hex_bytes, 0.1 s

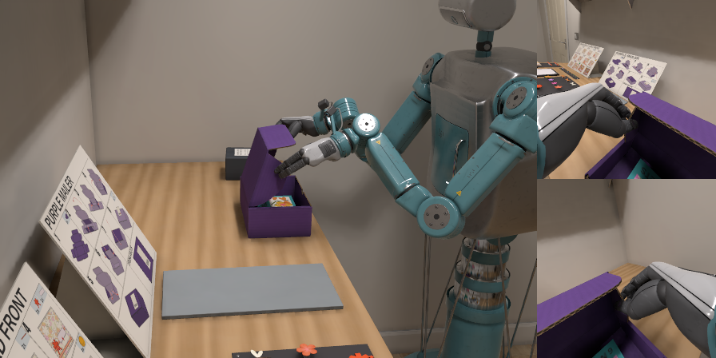R 15 457 1625, -68 58 -44, -60 -11 79, 0, tips 18 38 124, 20 56 126, 4 50 125. L 43 457 1416, -78 58 25, 38 11 92, 0, tips 19 -42 124, 19 -59 127, 4 -53 125. Base. Camera 627, 1 32 95, 100 -2 0

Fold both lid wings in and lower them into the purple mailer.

7767D47EB7AE89C7BDFFF8008008008008008008008008007788387ED84389A84CFF97EF81380B8008008007FD7F47FF800800800
